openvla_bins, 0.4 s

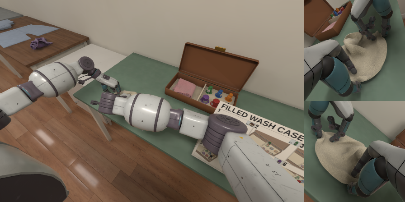R -154 56 784, 2 62 78, 34 -74 58, 11, tips 21 32 154, 24 72 156, 9 55 93. L -253 -40 867, 5 65 75, -100 2 5, 12, tips 21 -32 154, 24 -76 155, 9 -54 93. Base. Head 22 49. Camera 652, 0 -65 -76

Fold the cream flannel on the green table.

129 127 129 128 128 128 0 128 134 127 129 122 127 128 128 128 130 128 128 128 128 128 4 128 125 128 128 132 128 128 128 128 128 128 128 128 128
